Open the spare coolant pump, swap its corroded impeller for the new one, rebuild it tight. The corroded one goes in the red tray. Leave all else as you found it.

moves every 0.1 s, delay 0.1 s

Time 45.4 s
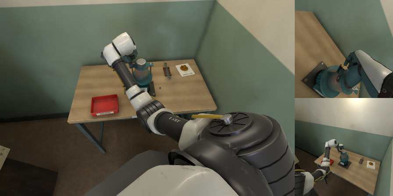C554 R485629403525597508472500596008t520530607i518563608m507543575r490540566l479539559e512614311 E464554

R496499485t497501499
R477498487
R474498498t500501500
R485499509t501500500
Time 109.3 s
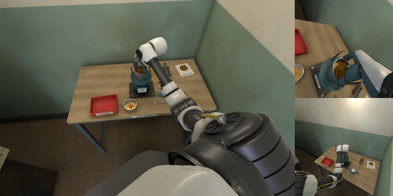C554 R494640402500600500434500575090t515493624i523599626m506598625r490540566l478539560e540616315 E464554

Rm500495500
Rt500499500m500495500
Rm500495500
Rm500495500
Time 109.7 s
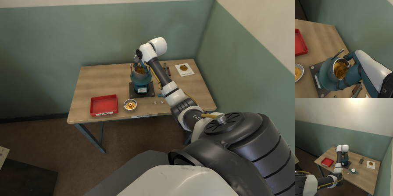C554 R494640402500600500434500575089t515491624i523599626m506591625r490540566l478539560e540616315 E464554

Rt500502501m500499500
Rt500510502i500501500m500496500r500500499l501500499
Rt500518503i500496501m500492499r500500497l501500497
Rt500522503i500493502m500489499
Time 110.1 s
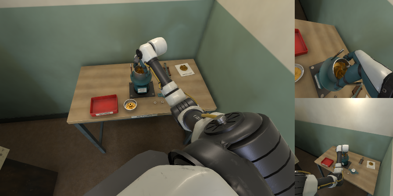C554 R494640402500600500434500575081t515498626i523599627m506590625r490540565l479539558e540616315 E464554

Rr500500497l501500497
R500496499i500495501m500487498r500500497l501500498
R500492499t500515501l500500498
R500484499r500500497l500500498
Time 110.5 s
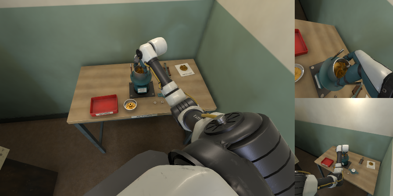C554 R494639402500600500434500575077t515501626i524596627m506589625r490540561l479539555e541615315 E464554

R500475498m500488499l500500498
R500466498r500501497l500501498
R500460498
R499457499
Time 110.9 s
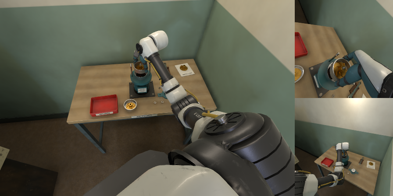C554 R494629402500600500434500575076t515500626i524595627m506589625r490541558l479540553e541613318 E464554

R499458499r499501499l500501498
R499469499
R500482498
R500493498r500501499
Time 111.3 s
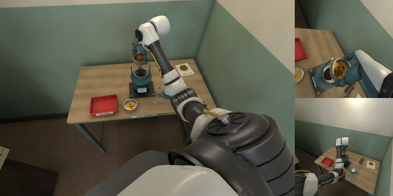C554 R494617402500600500434500575076t515500626i524595627m506589626r490542557l478541551e539609322 E464554

hold
hold
R495497490
R489496480
R480498468
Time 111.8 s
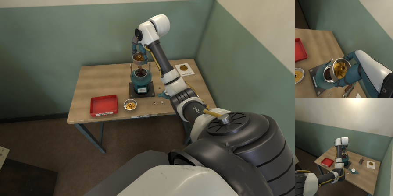C554 R492617399500600500434500575076t515500626i524595627m506589626r490542556l478541551e538610321 E464554

R472500462
R462506461
R455512469
R453523486
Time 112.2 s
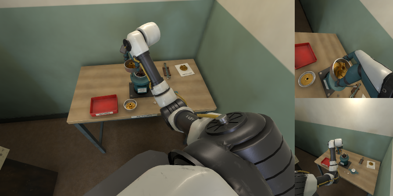C554 R479619386500600500434500575076t515500626i524595627m506589626r490542556l478541551e525618311 E464554

R455531503
R462539516
R469543523
R476547525
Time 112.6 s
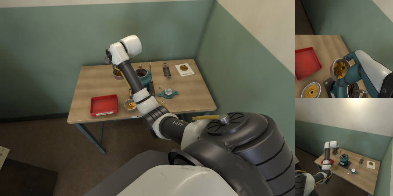C554 R464634390501600499434501575076t515501626i524595628m506589626r490542556l478541551e512617307 E464554

R481549523
R486551520
R489554516
R493555512
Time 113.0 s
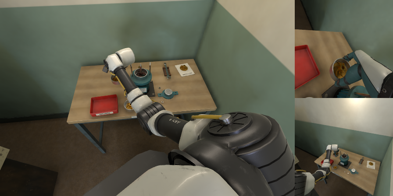C554 R458655398501600499433501575076t515501626i524594628m506589626r490542556l478541551e508613309 E464554

R496554508
R499547504
R500537502
R501523500
